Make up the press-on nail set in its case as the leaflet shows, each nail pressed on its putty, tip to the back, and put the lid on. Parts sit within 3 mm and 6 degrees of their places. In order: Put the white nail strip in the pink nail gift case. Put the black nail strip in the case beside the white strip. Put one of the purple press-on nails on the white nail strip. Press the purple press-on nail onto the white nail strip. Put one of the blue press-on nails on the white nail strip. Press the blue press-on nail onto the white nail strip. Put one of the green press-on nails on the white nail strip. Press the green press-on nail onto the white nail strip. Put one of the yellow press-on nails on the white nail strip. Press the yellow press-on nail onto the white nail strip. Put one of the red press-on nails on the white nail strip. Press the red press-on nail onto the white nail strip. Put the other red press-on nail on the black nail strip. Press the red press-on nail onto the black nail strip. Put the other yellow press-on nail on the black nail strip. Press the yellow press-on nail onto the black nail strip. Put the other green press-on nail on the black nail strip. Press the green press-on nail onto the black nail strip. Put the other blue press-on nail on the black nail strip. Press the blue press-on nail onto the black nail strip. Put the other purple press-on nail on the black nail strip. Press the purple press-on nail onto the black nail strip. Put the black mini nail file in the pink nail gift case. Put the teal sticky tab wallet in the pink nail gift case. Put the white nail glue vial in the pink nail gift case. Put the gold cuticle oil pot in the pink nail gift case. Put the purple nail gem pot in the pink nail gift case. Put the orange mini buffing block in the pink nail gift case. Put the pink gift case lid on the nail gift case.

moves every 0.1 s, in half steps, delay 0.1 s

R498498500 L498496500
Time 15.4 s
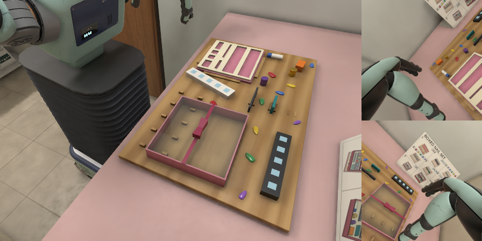C548 R495539344500600500587500450081t513490603i518589604m503590605e415516315 L545546445500600500413500550081t513510603i518411604m503410605e519538522

R496492501 L496492501
R494482501e500488502 L494482501e496484501
R493470504500500498500e497474505 L494470501500500498500e491466504
R493458504e494460508 L493458504e489454505
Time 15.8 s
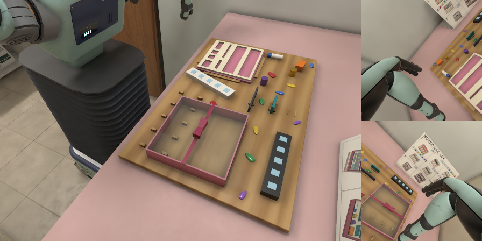C548 R494535344500600500587500450081t513490603i518589604m503590605e414513316 L545541446500600500413500550081t513510603i518411604m503410605e517534523

R492450502e494452510 L493450504e490450502
R496444501e493448512 L496444501e491446498
R500446500e495450513 L498446499e493448496
R500454500e496456511 L500454498e493456497
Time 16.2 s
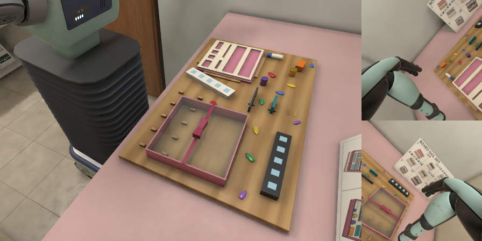C548 R494524345500600500587499450081t513490603i518589604m503590605e412502319 L544531446500600500413500550081t513510603i518411604m503410605e514522523

R498462499e496460507 L500460498500500498500e494460499
R498460499500500498500e494458508 L498460500e492458502
R498458500e496456509 L496456501e492456500
R496460501e496458509 L496458501e494458499
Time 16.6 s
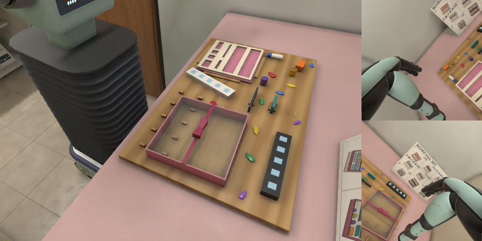C548 R494514345501600500587499450081t513490603i518589604m503590605e410492321 L544521446501600500413501550081t513510603i518411604m503410605e512512523

R498460500e498458509 L498458500e493458497
R500458498e498458509 L500458498e493458497
R500460498e498458509 L500460498e493458497
R498462500e498460509 L498462500500500500500e494460499
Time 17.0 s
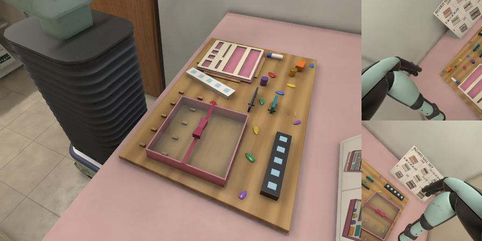C548 R494507344501600500587499450081t513490603i518589604m503590605e409482323 L544513446501600500413501550081t513510603i518411604m503410605e511502523

R498460500e500460508 L498460500e495460497
R498460500e500460508 L498460500e495460497
R498460499500500500500e500460508 L498460499e495460497
R500462498e500460508 L498462499500500500500e495460497
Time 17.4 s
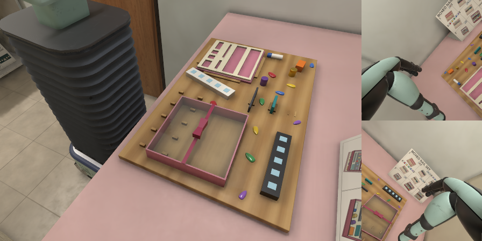C548 R494499344501600500587499450081t513490603i518589604m503590605e408473325 L544505446501600500413501550081t513510603i518411604m503410605e509493523

R500462498e500460508 L500460500e495460497
R498464500500500500500e499462506 L500462500e497462497
R498468500e501462506 L498468499500500500500e496462499
R500478500e501468504 L498478499e496466501
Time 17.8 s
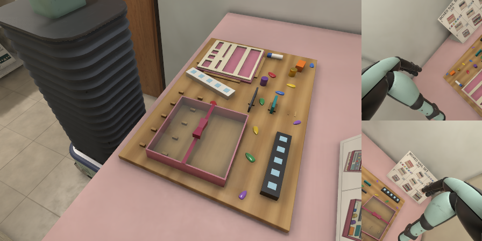C548 R495491344500600500587500450081t513490603i518589604m503590605e407464326 L545498445500600500413500550081t513510603i518411604m503410605e508484523

R500490498500500500500 L500488500e499480496
L500496500500500500500
hold
hold
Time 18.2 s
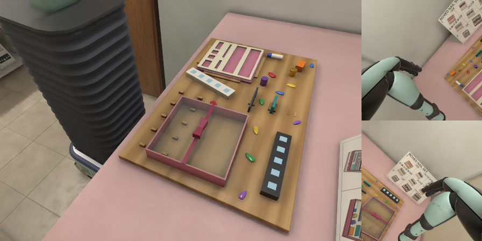C548 R495491344500600500587500450081t513490603i518589604m503590605e407463326 L545497445500600500413500550081t513510603i518411604m503410605e507482524

L496492501500500500500
R494494501500500500500
R493514504503498503500
R489544507506496507500 L496496501
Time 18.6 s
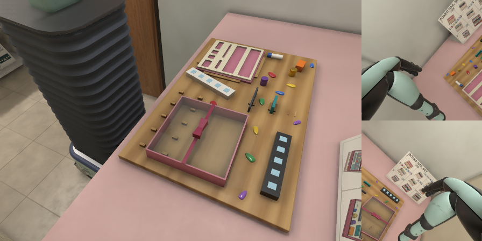C548 R495492344499600501587501451081t513490603i518589604m503590605e407463326 L545497445500600500413500550081t513510603i518411604m503410605e507482524

R490576509507494511500
R490600510509492514500
R485614514514490517500
R477620518518490516500
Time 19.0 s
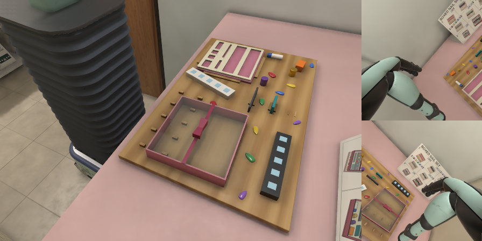C548 R492514347488599508589514457081t513490603i518589604m503590605e409471322 L545497445500600500413500550081t513510603i518411604m503410605e507482523

R468622522520492516500
R461624527522492515500
R454622531524492515500
R448620535526494515500
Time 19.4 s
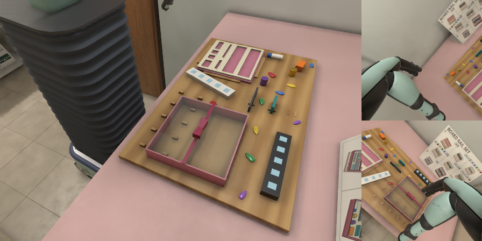C548 R483545354474594524589533467081t513490603i518589604m503590605e408485316 L545497445500600500413500550081t513510603i518411604m503410605e507482524

R444614540529496512500
R436608544531498509500
R432602544533502509500
R430594545533506509500
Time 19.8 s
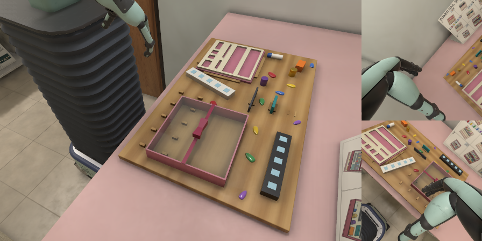C548 R469569365467583545586546477081t513490603i518589604m503590605e403499312 L545497445500600500413500550081t513510603i518411604m503410605e507482524

R423590549536512506500
R416590552542520505500
R413586549544528504500
R415580542544538502500
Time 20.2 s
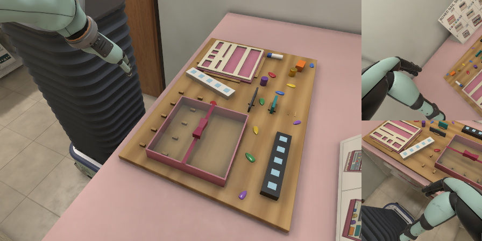C548 R451588376475563573580556479081t513490603i518589604m503590605e390515311 L545497445500600500413500550081t513510603i518411604m503410605e507482524

R424574528541546501500
R433570511535552502500
R442568497530556503500
R447568485524556505500
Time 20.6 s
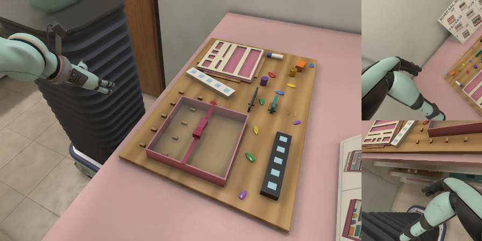C548 R440601379503544590570564467081t513490603i518589604m503590605e371527314 L545497445500600500413500550081t513510603i518411604m503410605e507482523

R449572475520558506500
R447580465516560507500
R443588460512562507500
R441592458508564508500
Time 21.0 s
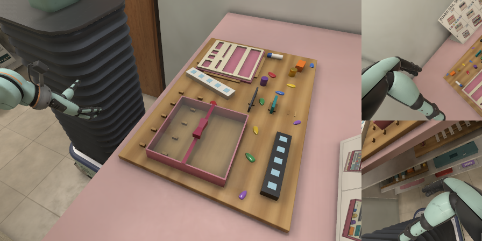C548 R428621371545532583544573448081t513490603i518589604m503590605e349539326 L545497445500600500413500550081t513510603i518411604m503410605e507482523

R440598461507564511500
R439602465507562511500
R437608476505562511500
R437618486504562516500
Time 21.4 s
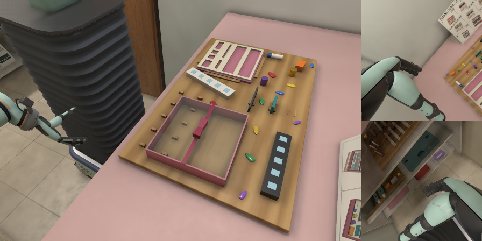C548 R417641364572532561516578440081t513490603i518589604m503590605e333554350 L545497445500600500413500550081t513510603i518411604m503410605e507482523

R440622506504560518500
R448622524506558517500
R462612540506550519500
R477598551505540519500
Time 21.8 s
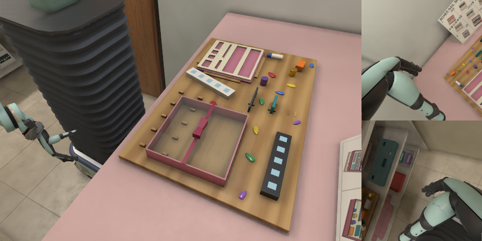C548 R406667367587540529482581445081t513490603i518589604m503590605e335569378 L545497445500600500413500550081t513510603i518411604m503410605e507482523

R489574550504530516500
R497550542503518512500
R502528524502510508500
R502510510
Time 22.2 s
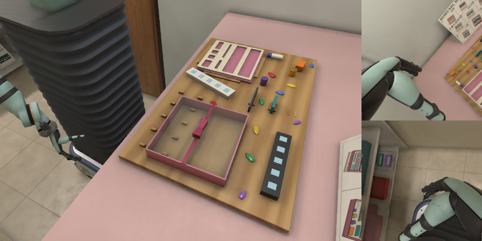C548 R405679375587547517467580450081t513490603i518589604m503590605e344575393 L545497446500600500413500550081t513510603i518411604m503410605e507482523

hold
hold
hold
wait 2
R502496500
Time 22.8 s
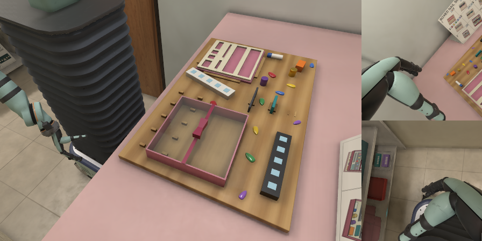C548 R405679375587547516466580451081t513490603i518589604m503590605e344576394 L545497445500600500413500550081t513510603i518411604m503410605e507482523

hold
hold
hold
B503497498
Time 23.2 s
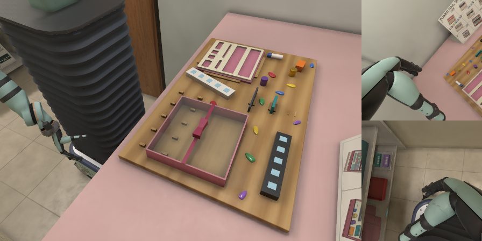C548 R405679375587547516466580450081t513490603i518589604m503590605e344576394 L545497445500600500413500550081t513510603i518411604m503410605e507482523

B510489492
R499498496 B519479484
B527469476
B534461470
